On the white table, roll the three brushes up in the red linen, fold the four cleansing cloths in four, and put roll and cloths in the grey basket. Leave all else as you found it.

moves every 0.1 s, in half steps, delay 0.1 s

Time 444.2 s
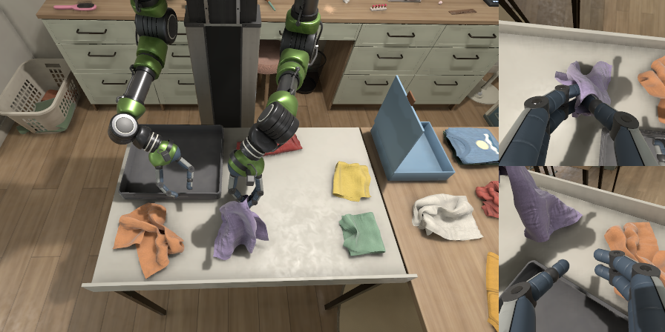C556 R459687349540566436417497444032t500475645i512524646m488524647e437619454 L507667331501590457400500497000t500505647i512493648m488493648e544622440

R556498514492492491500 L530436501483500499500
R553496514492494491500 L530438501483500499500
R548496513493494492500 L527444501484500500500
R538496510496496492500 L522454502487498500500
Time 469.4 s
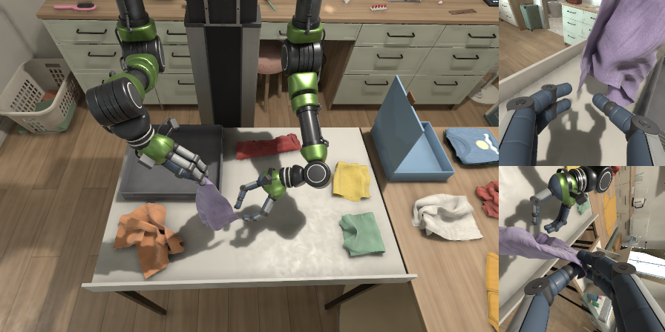C556 R479637330578556474553417482000t500496646i512502646m488504648e434622421 L504687332428544447441501580027t500523645i512479647m488479647e544622423

L469500481
L477498484
L483498489
L491498495
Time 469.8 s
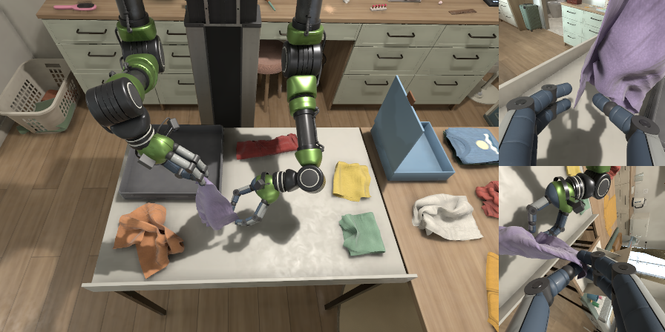C556 R479637330578556474553417482000t500496646i512502646m488504648e434622421 L499687328428544447441501580027t500523645i512479647m488479647e544622420

hold
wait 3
Lt500499500i500501500m500501500
Lt500495500i500505500m500505500
L500500500
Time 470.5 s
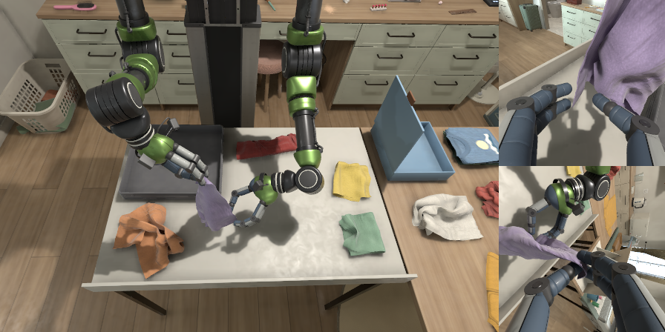C556 R479637330578556474553417482000t500496646i512502646m488504648e434622421 L499687328428544446441501580027t500523645i512479647m488479647e544622419

Lt500495500i500505500m500505500
Lt500495500i500505500m500505500
L499498502t500495500i500505500m500505500
Lt500495500i500505500m500505500
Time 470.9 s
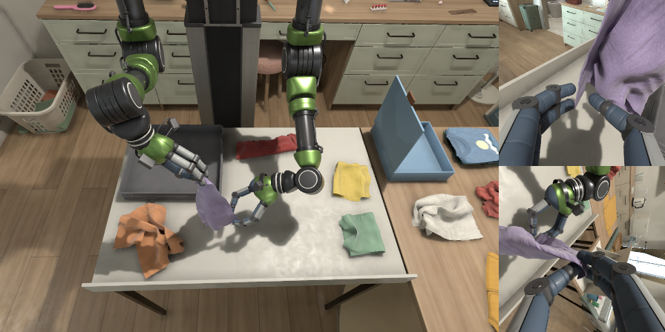C556 R479637330578556474553417482000t500496646i512502646m488504648e434622421 L499687327428544446441501580015t500517645i512484647m488484647e544621419

Lt500495500i500506500m500505500
Lt500495500i500506500m500505500
Lt500495500i500506500m500505500
Lt500495500i500506500m500505500
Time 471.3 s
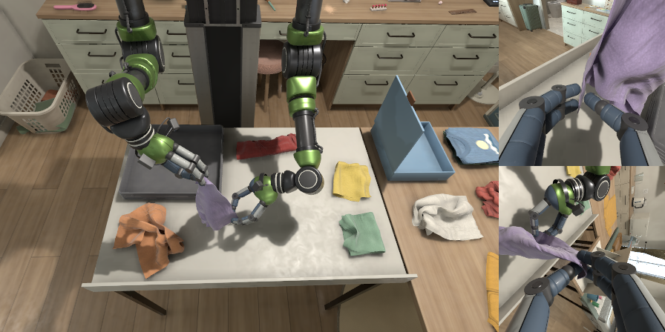C556 R479637330578556474553417482000t500496646i512502646m488504648e434622421 L499687327428544446441501580003t500511645i512491647m488490647e544621419

Lt500495500i500506500m500506500
L498498499t500495500i500506500m500506500
Lt500494500i500506499m500506500
L497498498t500494497i500506497m500505498
